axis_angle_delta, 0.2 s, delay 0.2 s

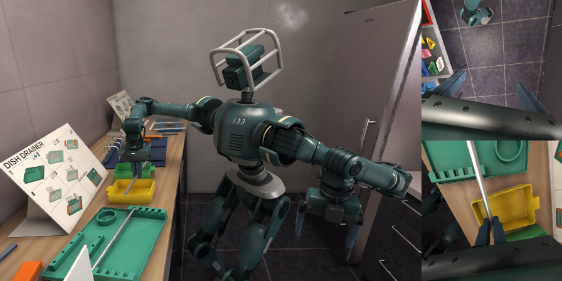R 420 -204 122, -1 0 -100, 76 -65 0, 9. L 197 460 172, 0 0 -100, -57 82 0, 110. Base. Camera 728 644 604, -59 -72 -35, -78 62 3

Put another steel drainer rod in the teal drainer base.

right position: 5.6 8.2 0.0; rotation: 0.15 -0.08 -0.99 2.5; gripper: 0.0
left position: 0.0 0.0 0.0
base: 0.0 0.0 0.0
